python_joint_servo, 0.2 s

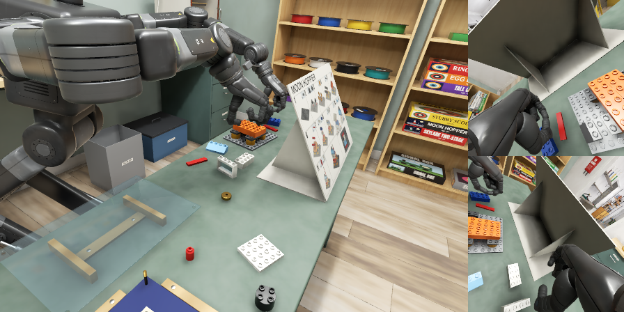R joints 107 42 -95 114 62 -71 67, 532 -101 897, 1 -1 -100, 98 20 0, 24, tips 17 19 106, 16 74 108, 6 43 74, -10 40 66, -22 39 59. L joints 110 45 -114 84 92 -38 13, 638 227 828, 0 -1 -100, -88 47 0, 0, tips 17 -40 106, 19 -51 108, 6 -44 72, -10 -40 65, -22 -39 59. Torso joints 189. Base. Camera 492 -760 1173, 1 87 -49, 100 3 8
right.servo_j([1.874, 0.727, -1.652, 1.993, 1.079, -1.242, 1.168])
right.gripper.move(0.024)
right.move_thumb(0.017, 0.019, 0.106)
right.move_index(0.016, 0.074, 0.108)
right.move_middle(0.006, 0.043, 0.074)
right.move_ring(-0.010, 0.040, 0.066)
right.move_little(-0.022, 0.039, 0.059)
left.servo_j([1.927, 0.779, -1.996, 1.469, 1.600, -0.669, 0.229])
left.gripper.move(0.000)
left.move_thumb(0.017, -0.040, 0.106)
left.move_index(0.019, -0.051, 0.108)
left.move_middle(0.006, -0.044, 0.072)
left.move_ring(-0.010, -0.040, 0.065)
left.move_little(-0.022, -0.039, 0.059)
torso.move(0.189)
base.move(0.000, 0.000, 0.000)

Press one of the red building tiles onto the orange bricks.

right.move_thumb(0.016, 0.019, 0.107)
right.move_index(0.016, 0.075, 0.108)
right.move_middle(0.006, 0.043, 0.073)
right.move_ring(-0.010, 0.041, 0.066)
right.move_little(-0.021, 0.039, 0.058)
left.servo_j([1.888, 0.774, -1.999, 1.460, 1.571, -0.635, 0.239])
left.move_thumb(0.018, -0.042, 0.105)
left.move_index(0.019, -0.049, 0.106)
left.move_middle(0.006, -0.044, 0.069)
left.move_ring(-0.010, -0.040, 0.062)
left.move_little(-0.020, -0.039, 0.056)
